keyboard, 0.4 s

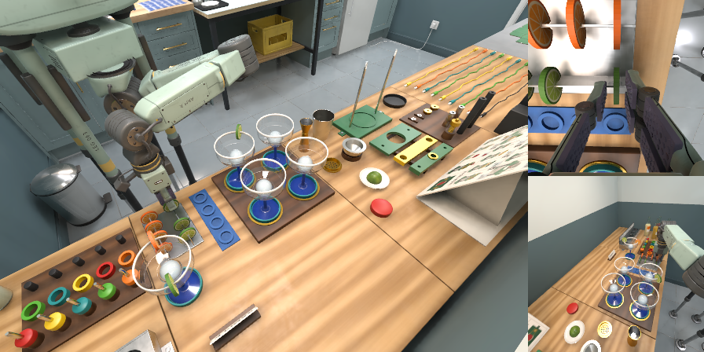R -290 545 406, 0 100 0, -59 0 81, 21. Base. Camera 605, -3 74 67, 100 5 0

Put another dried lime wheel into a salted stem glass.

> f1 x14
